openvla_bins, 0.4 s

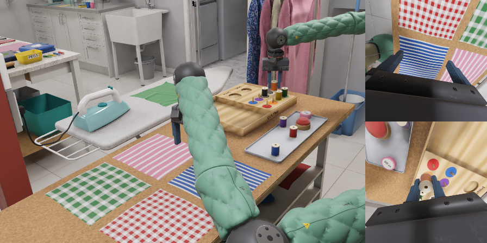R 404 -160 1641, 6 91 42, -99 -1 15, 29. L 30 71 1086, 6 90 43, -75 -24 61, 110. Base. Camera 706, -5 -91 -42

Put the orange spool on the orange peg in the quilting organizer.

132 139 153 128 128 128 53 128 128 128 128 128 128 255 128 128 128
